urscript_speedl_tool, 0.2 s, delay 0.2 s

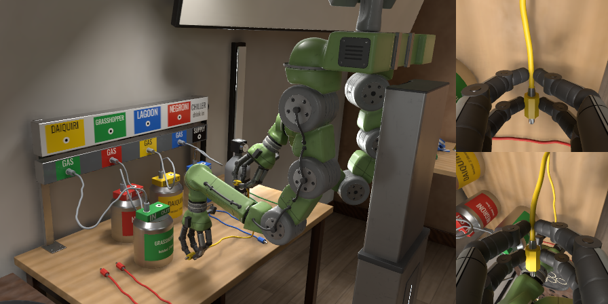R 63 495 1324, -56 83 4, 62 45 -64, 3, tips 18 -8 148, 18 10 148, -18 15 146, -18 -13 146. L -78 697 1212, -2 100 -1, 78 1 -62, 3, tips 18 8 147, 18 -11 148, -18 -14 146, -18 14 146. Base. Camera 767, 1 28 96, 100 -4 0

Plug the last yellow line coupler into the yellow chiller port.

speedl(in_tool([-0.033, -0.192, -0.113, 0.34, -0.38, 1.06]), a=5) # right
rq_move(255) # right
set_thumb([0.000, 0.000, 0.000]) # right
set_index([0.000, 0.000, 0.000]) # right
set_middle([0.000, 0.000, 0.000]) # right
set_ring([0.000, 0.000, 0.000]) # right
speedl(in_tool([-0.012, -0.060, -0.174, 0.37, -0.36, 0.82]), a=5) # left
rq_move(255) # left
set_thumb([0.000, 0.000, 0.000]) # left
set_index([0.000, 0.000, 0.000]) # left
set_middle([0.000, 0.000, 0.000]) # left
set_ring([0.000, 0.000, 0.000]) # left
set_base([0.000, 0.000, 0.00])
